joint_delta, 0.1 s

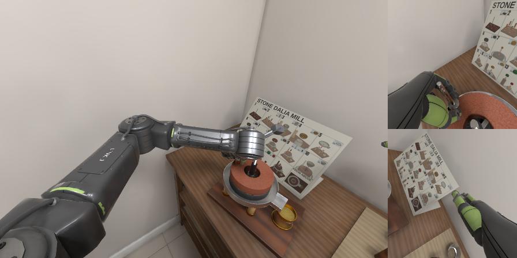R joints 80 57 -52 106 69 -92 36, 514 -281 326, -1 0 -100, 100 9 -1, 30, tips 56 104 74, 27 144 96, 4 154 102, -18 145 97, -40 123 85. L joints 82 25 -86 102 43 -100 127, 552 85 182, 24 -20 -95, -65 -76 -1, 19, tips 15 -31 124, 24 -63 126, 7 -66 125, -10 -40 66, -22 -39 59. Torso joints 456. Base. Head 28 36. Camera 102 39 621, 72 38 -58, 47 -89 0

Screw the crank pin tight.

R501499500500500499500499t500500501i500500500m500500499r500500500l500500500 L501585500546512666322483t502475490i498512495m499513494r500500498l501500498 B500500500
